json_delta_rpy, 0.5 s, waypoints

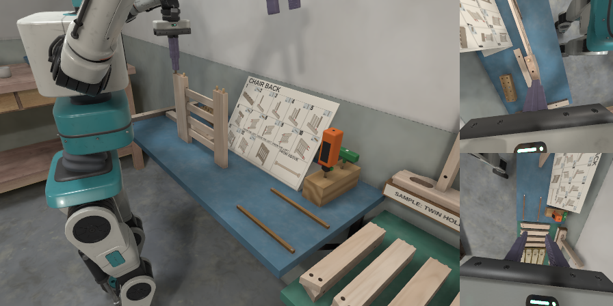R 445 -351 541, 17 -14 -98, 96 23 14, 48. L 344 238 305, 1 0 -100, -100 -8 -1, 0. Base. Camera 97 -910 563, 34 81 -49, 92 -38 1

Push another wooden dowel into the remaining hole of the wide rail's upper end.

{"right": {"position": {"x": 2.3, "y": 0.7, "z": -0.8}, "rotation": {"roll": -0.2, "pitch": -0.2, "yaw": 0.0}}, "left": {"position": {"x": 0.0, "y": 0.0, "z": -22.0}, "rotation": {"roll": -0.4, "pitch": 0.6, "yaw": 0.0}}}
